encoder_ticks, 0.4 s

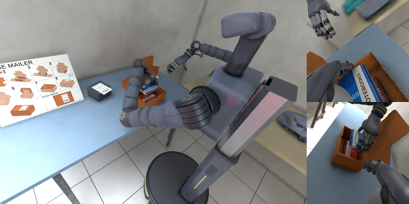R joints 54 80 -51 114 109 -67 -40, 433 -297 172, -1 0 -100, 36 93 0, 96, tips 15 -32 111, 21 125 112, 4 126 113, -13 126 109, -30 122 88. L joints 48 13 -43 97 68 -91 -33, 475 -27 117, 0 0 -100, 5 100 0, 96, tips 15 24 117, 21 -115 119, 4 -115 121, -12 -114 118, -28 -106 101. Torso joints 671. Base. Camera -30 614 703, 43 -62 -65, -73 -67 15
2664,2953,1469,3345,3290,1289,1590,96,15,-32,111,21,125,112,4,126,113,-13,126,109,-30,122,88,2593,2197,1557,3154,2827,1013,1673,96,15,24,117,21,-115,119,4,-115,121,-12,-114,118,-28,-106,101,671,0,0,2048

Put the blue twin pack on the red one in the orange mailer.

2664,2953,1469,3345,3290,1288,1590,96,14,-32,111,21,125,111,4,126,112,-12,126,109,-30,122,88,2576,2200,1550,3137,2815,1036,1649,96,12,8,122,21,-103,123,4,-107,122,-12,-107,120,-28,-107,100,671,0,0,2048
